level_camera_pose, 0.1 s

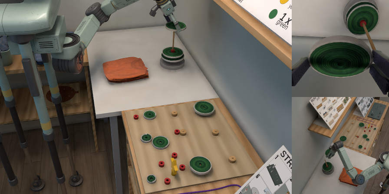R 149 651 1471, 45 88 12, -26 0 96, 106. Base. Camera 1728, 0 60 80, 100 0 0
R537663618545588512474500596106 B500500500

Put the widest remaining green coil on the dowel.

R536663630545588513473500596096
